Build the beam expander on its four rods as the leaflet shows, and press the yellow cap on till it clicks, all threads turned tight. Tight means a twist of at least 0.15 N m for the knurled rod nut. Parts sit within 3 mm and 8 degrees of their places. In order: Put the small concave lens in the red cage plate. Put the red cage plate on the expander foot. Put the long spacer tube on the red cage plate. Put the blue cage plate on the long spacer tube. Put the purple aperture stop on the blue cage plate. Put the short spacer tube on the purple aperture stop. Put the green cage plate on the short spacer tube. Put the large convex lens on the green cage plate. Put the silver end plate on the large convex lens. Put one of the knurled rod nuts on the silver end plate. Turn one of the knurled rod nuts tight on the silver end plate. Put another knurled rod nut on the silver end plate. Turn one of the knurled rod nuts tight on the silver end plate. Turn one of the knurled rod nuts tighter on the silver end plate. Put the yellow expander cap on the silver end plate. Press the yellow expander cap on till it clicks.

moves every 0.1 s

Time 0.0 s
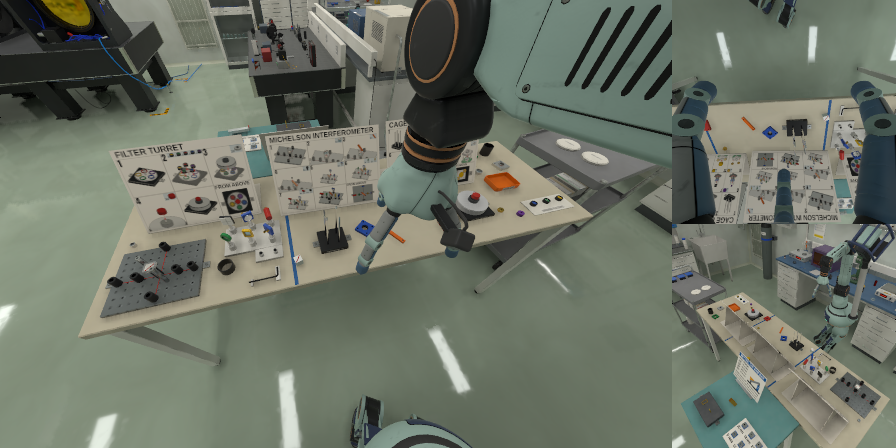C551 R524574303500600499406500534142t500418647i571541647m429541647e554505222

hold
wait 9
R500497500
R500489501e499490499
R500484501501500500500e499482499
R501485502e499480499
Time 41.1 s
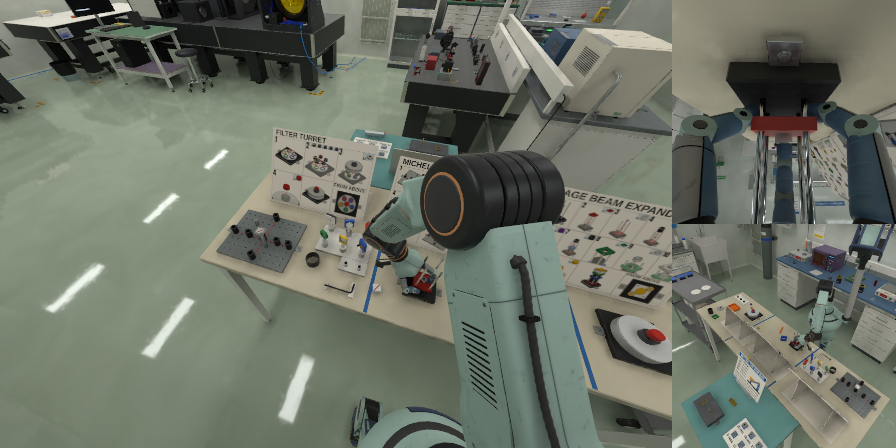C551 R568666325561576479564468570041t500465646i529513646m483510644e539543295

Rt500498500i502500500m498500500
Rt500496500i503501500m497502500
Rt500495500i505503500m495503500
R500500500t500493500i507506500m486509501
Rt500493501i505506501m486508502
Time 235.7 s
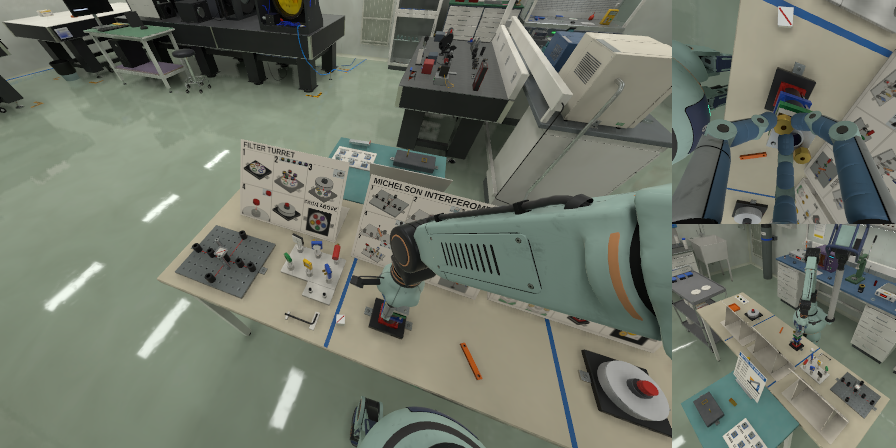C551 R532634298501600500561500579016t500483646i514509646m488509646e549507241

R500499499500557501500
R500499500500557501500
R500499500500556500500
R500499500500557500500
R500499500501557500500
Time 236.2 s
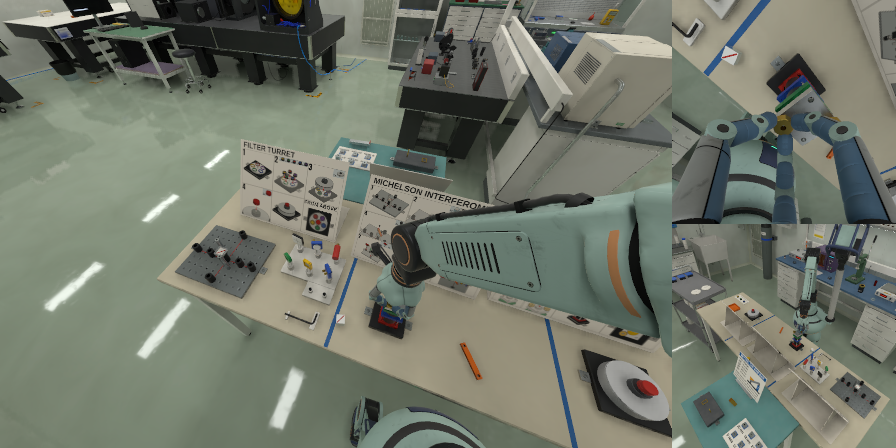C551 R532634298500600499599500485016t500483646i513510646m487509647e549507241

R500499500501557500500
R500499500500556500500t500509496i491494495
R500499500500556500500
R500499500500548500500
R500499500500527500500
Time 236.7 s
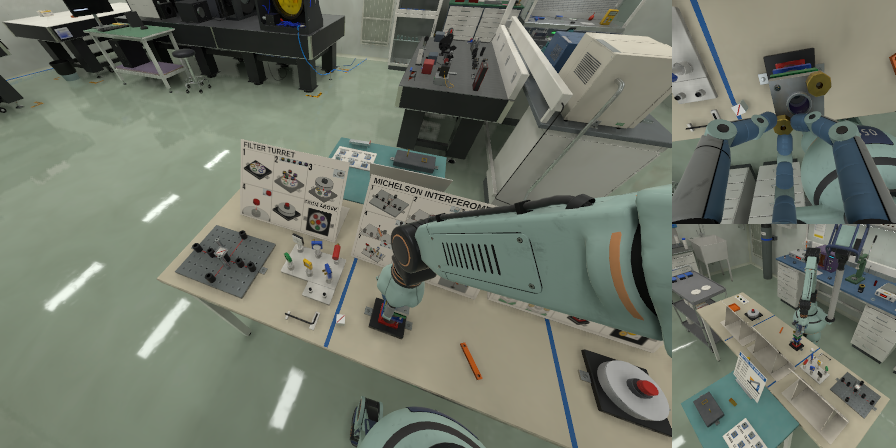C551 R532634297500600500545500411016t500483646i513510646m487509647e549507241

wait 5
R500498501
Ri492493496
hold
hold
Rt500506498i495496498m506495497
Rt500501500i499499500m501499500
Rt500498500i501501500m499501500
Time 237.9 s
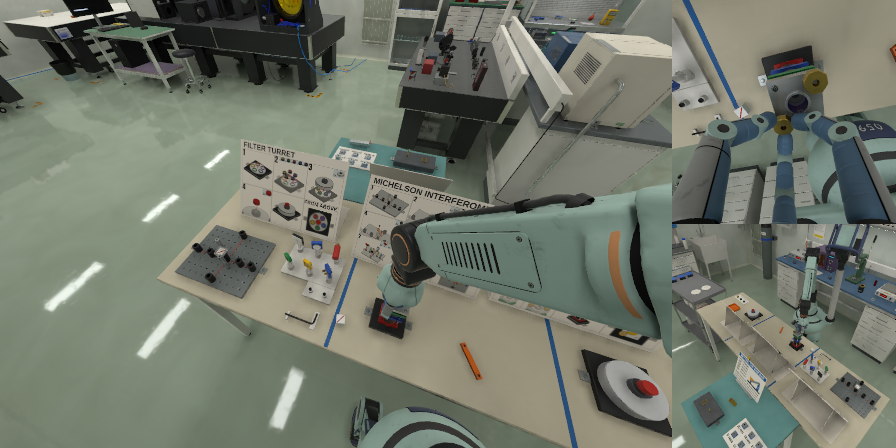C551 R532634298500600499543500410018t500483647i513510647m486510647e549507241

Rt500496499i503502499m497501499
Rt500496499i504502499m497501499
hold
Rm497501500
Ri502500500
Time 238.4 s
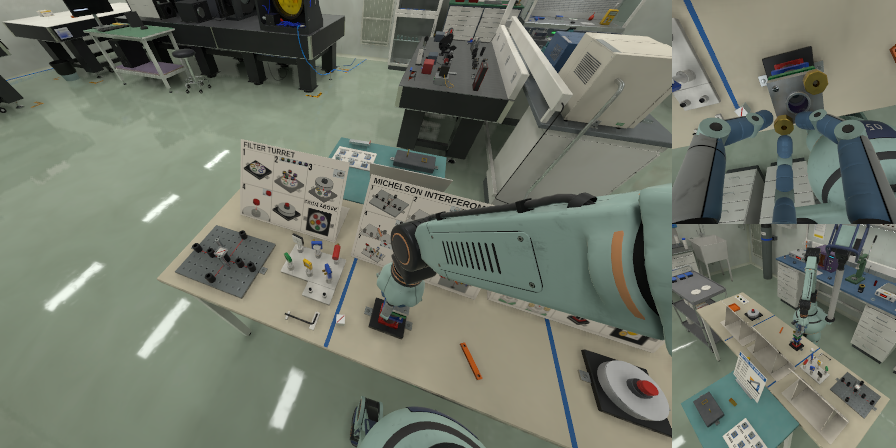C551 R532633298500600500543500410026t500478646i517513646m482511647e549507240

R501500499500491500500t500500501i502499501
R501500499500470500500m499500500
R500500500500452500500
R500500500500444500500
R500500500500443500500t500499500
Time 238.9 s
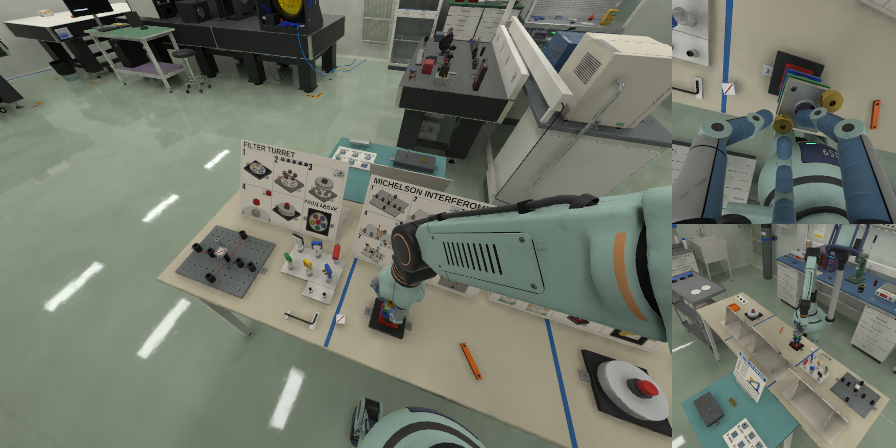C551 R532633297500600500587500451028t500478647i519512647m481512647e549507240

R500500500500443500500
R500500500500442500500
R500500500500444500500
R500500501500444500500
R500500501500444499500
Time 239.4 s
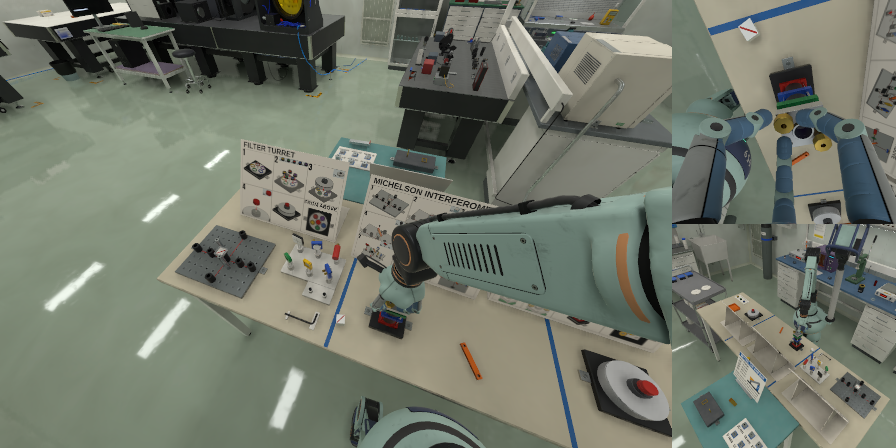C551 R532633298500600500585500553029t500477647i519512647m481511647e549507240

R500500500500443499500
R500500500499443500500
R500500500499442500500
R500500500500442500500
R500500500500444500500
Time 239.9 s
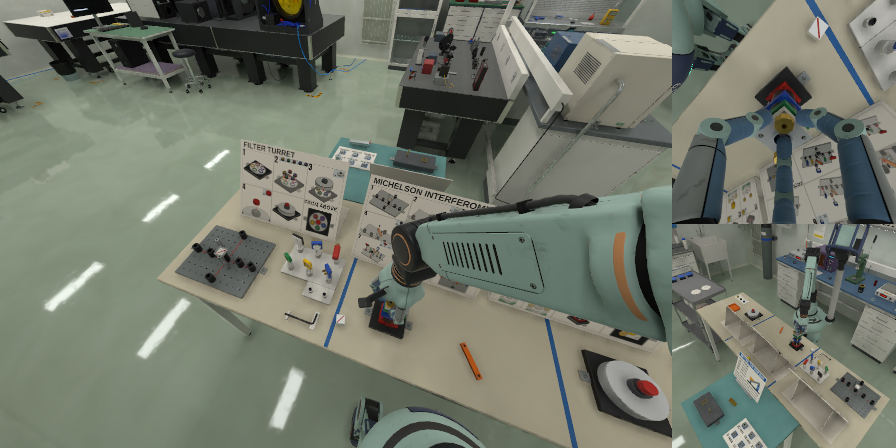C551 R532633298500600500495500600029t500477647i519512647m481511647e549507240

R500500500500443499500
R500500500500443499500
R500500500500443500500
R500500500500444500500
R500500500500444499500
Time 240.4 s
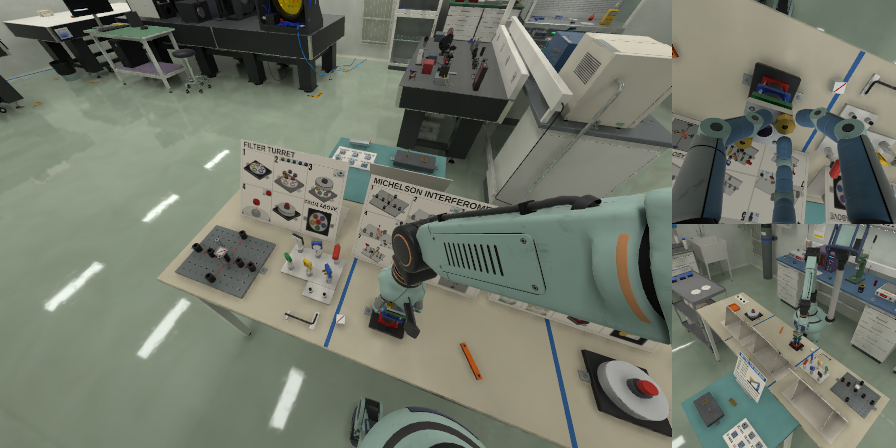C551 R532634298500600500410500543029t500477647i519512647m481511647e549507240

R500500500500444499500
R500500500499444500500
R500500500499443500500
R500500500500442500500
R500500500500443500500
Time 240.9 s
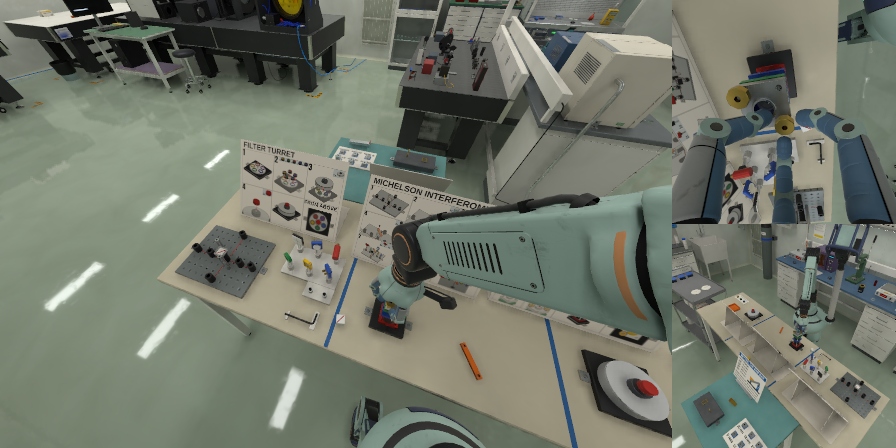C551 R532634298500600500418500442029t500477647i519512647m481511647e549507240

R500500500500443499500
R500500500500443499500
R500500500500444500500
R500500500500451500500t500506500i495497500m504497500
R500500500500474500500
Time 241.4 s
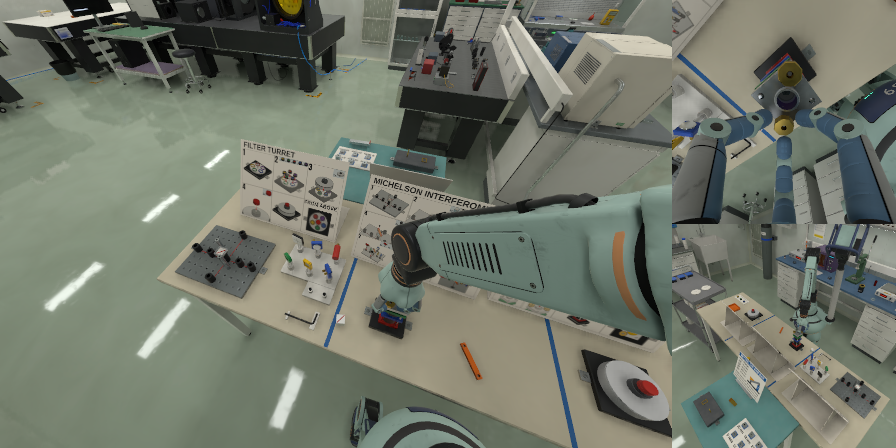C551 R532634298500600500506500400027t500478647i519511647m481511647e549507240

Rt500506500i495497500m505497500
Rt500506500i495497500m505497500
Rt500500499i495497499m500500499
Rt500504498i496497498m505497498
Rt500507496i492495495m509495495
Rm510495495
hold
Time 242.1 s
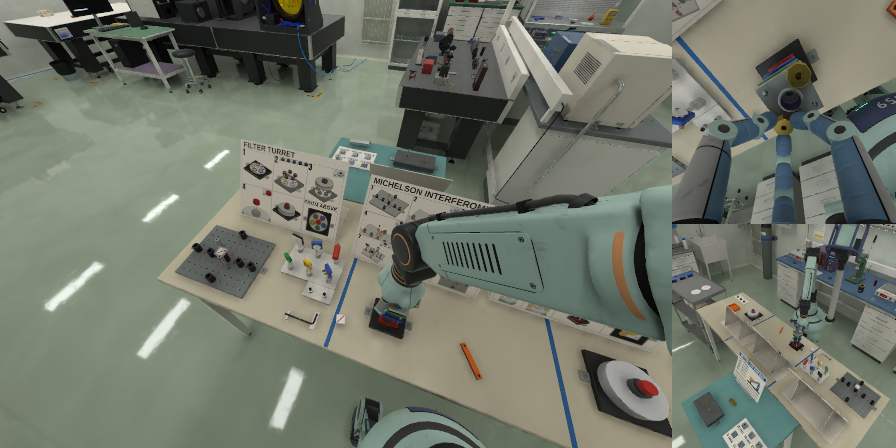C551 R532634298500600500513500401017t500483647i514508647m485509647e549507240

Rt500507497
Rm508495496
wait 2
R500500500500524500500
R500500500501547500500
R500499500501556500500i491495495m509495496
R500499500500556500500t500508497i490495495m510494496
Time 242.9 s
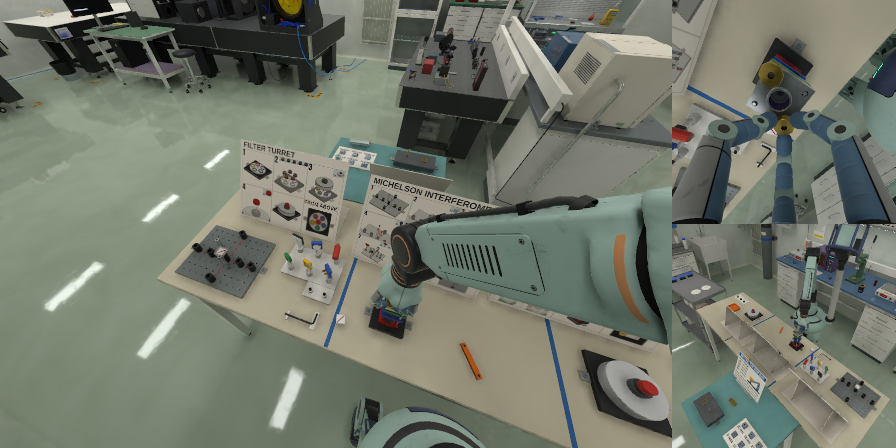C551 R532634298500600500459501409017t500483647i514508647m485509647e549507240

R500500500500557501500t500509496i489495494m511493495
R500500500500556501500i488494494m511492494
R500500500500556500500t500509496m510492494
R500500500500558500500
R500499500500557500500
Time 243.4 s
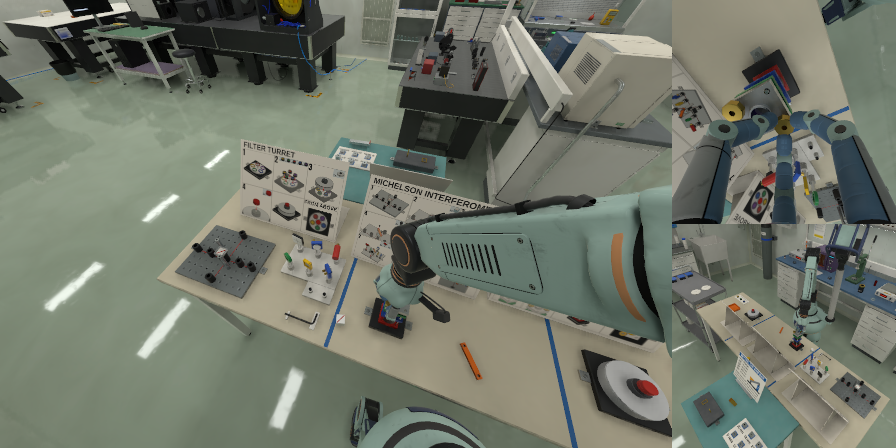C551 R532634298500600500400500492017t500484647i514508647m485509647e549507240

R500499500500557500500
R500500500500557500500
R500500500500557501500
R500499500501557501500
R500499500501557500500
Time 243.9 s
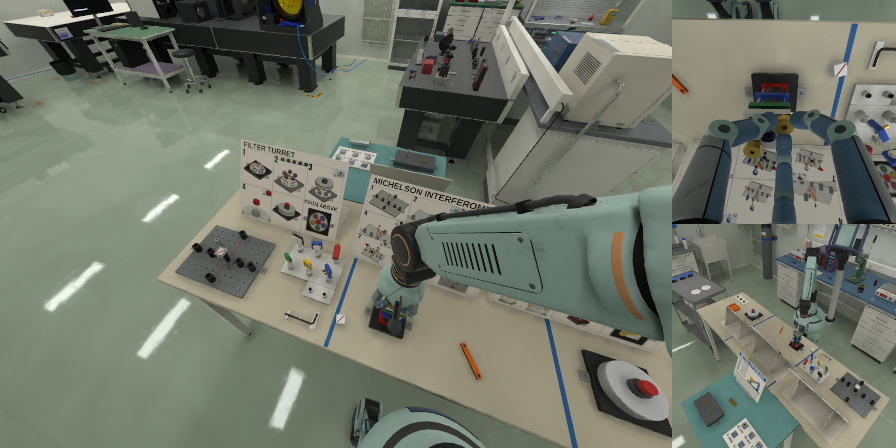C551 R532634297500600500444500583017t500484647i514508647m485508647e549507240

R500500500500557500500i487495493
R500500501500556501500
R501499501500557501500
R501499500500557500500
R500499500500556500500
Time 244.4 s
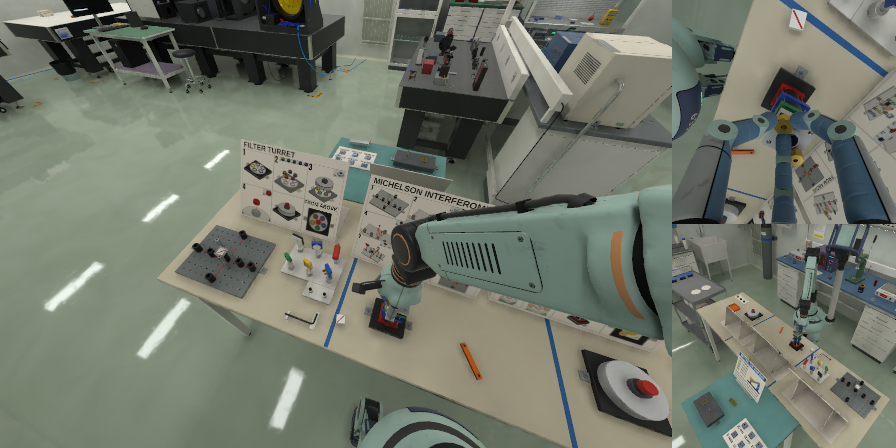C551 R532634298500600500547500589017t500483647i514508647m485508646e549507241

R501499500500556500500
R501499500501556500500
R500499500501557500500
R501499500500558500500
R501499500500557501500
